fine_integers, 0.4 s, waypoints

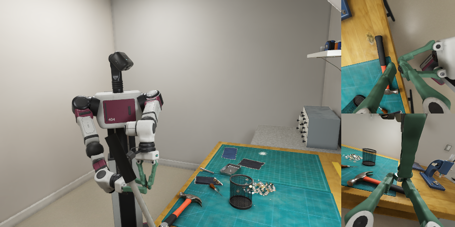R 625 72 120, 61 79 -1, 79 -61 0, 20. L 638 78 151, 23 -7 -97, -61 -79 -8, 10. Camera 1490 -12 600, -95 22 -21, 23 97 -4
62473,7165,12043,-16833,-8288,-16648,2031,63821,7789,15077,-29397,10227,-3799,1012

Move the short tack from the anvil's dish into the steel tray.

62451,7254,12434,-16751,-8281,-16730,0,63791,7864,14657,-29422,10168,-3779,1029
